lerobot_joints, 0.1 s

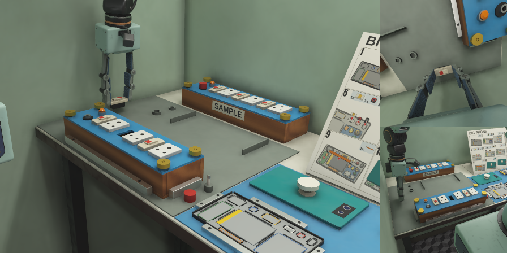R joints -17 47 12 96 -6 35 -58, 501 262 860, 0 10 -99, -100 3 0, 51. Torso joints 392. Base. Camera -69 -619 1200, 64 67 -38, 73 -68 2
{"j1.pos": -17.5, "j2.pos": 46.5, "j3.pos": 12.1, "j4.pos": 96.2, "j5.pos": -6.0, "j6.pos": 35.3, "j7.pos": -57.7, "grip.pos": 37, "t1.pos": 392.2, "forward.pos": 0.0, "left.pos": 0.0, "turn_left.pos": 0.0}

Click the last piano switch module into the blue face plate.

{"j1.pos": -19.9, "j2.pos": 41.1, "j3.pos": 7.2, "j4.pos": 99.5, "j5.pos": 0.0, "j6.pos": 37.7, "j7.pos": -47.9, "grip.pos": 32, "t1.pos": 393.3, "forward.pos": 0.0, "left.pos": 0.1, "turn_left.pos": 0.0}
